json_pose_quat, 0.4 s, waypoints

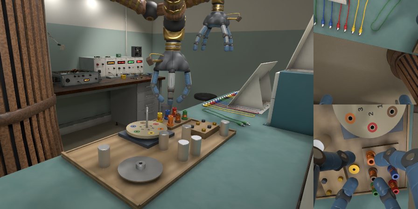R 556 -49 142, -1 0 -100, 0 100 0, 49, tips 0 -37 179, 32 0 179, 0 32 179, -32 0 179. L 779 328 336, 0 0 -100, 37 -93 0, 195, tips 0 110 179, 110 0 179, 0 -110 179, -110 0 179. Camera 548 -838 330, -5 96 -26, 100 6 3
{"right": {"position": [0.556, -0.049, 0.142], "rotation": [0.003, -0.001, -1.000, 0.001], "gripper": 0.049, "thumb": [0.000, -0.037, 0.179], "index": [0.032, 0.000, 0.179], "middle": [0.000, 0.032, 0.179], "ring": [-0.032, 0.000, 0.179]}, "left": {"position": [0.779, 0.328, 0.336], "rotation": [0.000, -0.982, -0.189, 0.001], "gripper": 0.195, "thumb": [0.000, 0.110, 0.179], "index": [0.110, 0.000, 0.179], "middle": [0.000, -0.110, 0.179], "ring": [-0.110, 0.000, 0.179]}}

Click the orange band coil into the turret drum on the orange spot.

{"right": {"position": [0.561, -0.025, 0.107], "rotation": [0.000, -0.001, -1.000, -0.001], "gripper": 0.029, "thumb": [0.000, -0.024, 0.175], "index": [0.018, 0.000, 0.173], "middle": [0.000, 0.018, 0.173], "ring": [-0.018, 0.000, 0.173]}, "left": {"position": [0.779, 0.329, 0.336], "rotation": [0.002, -0.982, -0.189, -0.001]}}
